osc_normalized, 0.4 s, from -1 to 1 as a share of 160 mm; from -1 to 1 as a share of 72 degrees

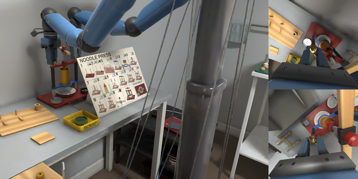R 627 7 222, 0 0 -100, 44 90 0, 27. L 629 157 222, 0 0 -100, 29 -96 0, 25. Base. Camera -467 909 595, 56 -74 -37, -78 -62 6

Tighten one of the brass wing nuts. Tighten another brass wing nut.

[-0.001, -0.002, 0.000, 0.003, 0.000, -0.139, 0.49, 0.000, 0.001, -0.006, 0.000, 0.001, -0.142, 0.49, 0.000, 0.000, 0.000]
